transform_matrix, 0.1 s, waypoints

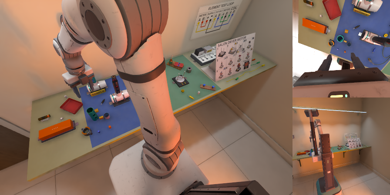R 473 167 284, -3 12 -99, 33 -93 -12, 62. Base. Head -31 53. Camera -13 112 751, 52 -31 -80, -51 -86 0
matrix: 0.942 0.334 -0.034 0.473 0.336 -0.935 0.118 0.167 0.008 -0.123 -0.992 0.284; gripper: 0.062
base: 0.000 0.000 0.000
head: -0.541 0.926

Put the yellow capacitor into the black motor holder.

matrix: 0.763 0.645 -0.036 0.475 0.635 -0.738 0.230 0.178 0.122 -0.198 -0.973 0.237; gripper: 0.032
